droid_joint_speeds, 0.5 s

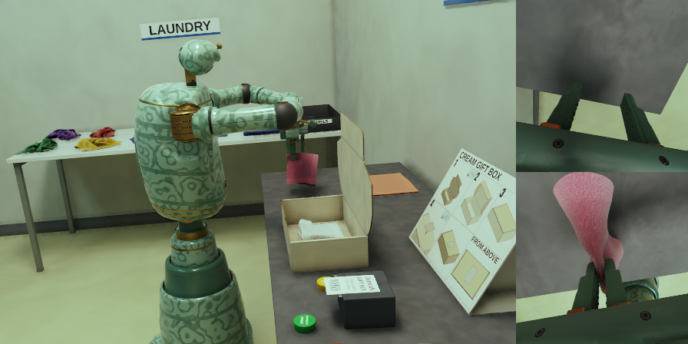R joints 98 7 -92 94 123 -102 120, 423 46 146, 0 6 -100, -2 -100 -6, 9. L joints 96 57 -96 109 119 -101 -7, 455 280 113, -1 -1 -100, -100 1 1, 50. Torso joints 338. Base. Camera 269 -1857 638, 1 96 -27, 100 -3 -8

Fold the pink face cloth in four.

[-0.02, -0.02, 0.05, -0.02, 0.01, -0.05, 0.02, 0.96, 0.00, 0.00, 0.00, 0.00, 0.00, 0.00, 0.00, 0.54, 0.000, 0.000, 0.000, 0.000]
